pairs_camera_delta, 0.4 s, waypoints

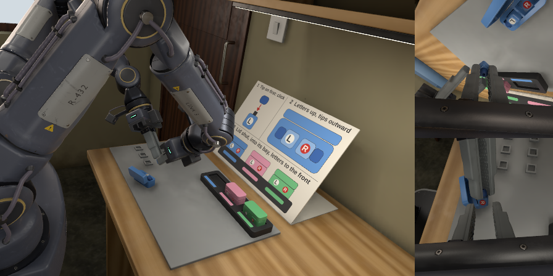R -107 54 816, -58 36 73, 71 -21 67, 24. L -135 43 841, 39 91 -13, 24 3 97, 11. Base. Camera 531, 13 -89 -43

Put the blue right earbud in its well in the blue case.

R: position x=-12 y=+4 z=+12 rotation rx=+0.0 ry=-0.1 rz=+0.1 grip=-6 | L: position x=+0 y=+0 z=+0 rotation rx=+0.0 ry=-0.1 rz=+0.0 grip=-3 | base forward=+0 left=+0 turn_left=+0.0
